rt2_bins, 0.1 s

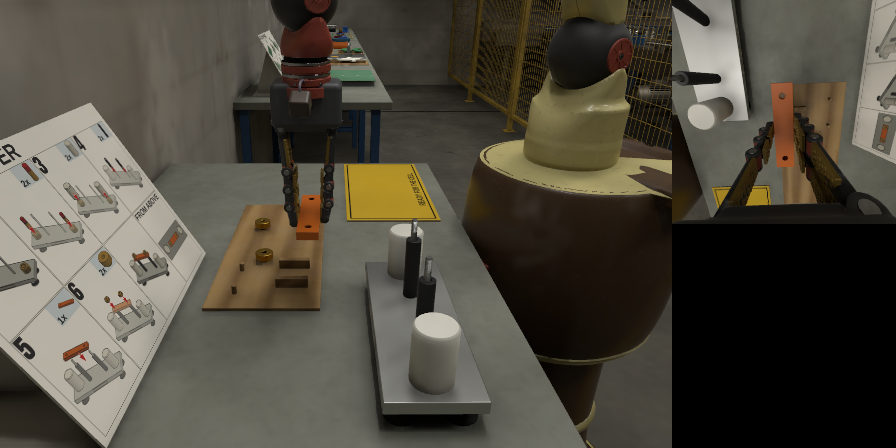R 542 51 136, -1 -1 -100, 94 -33 0, 29. Camera 731 699 410, -30 -86 -41, -94 33 0

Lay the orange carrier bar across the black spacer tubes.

0 121 142 138 128 128 128 215
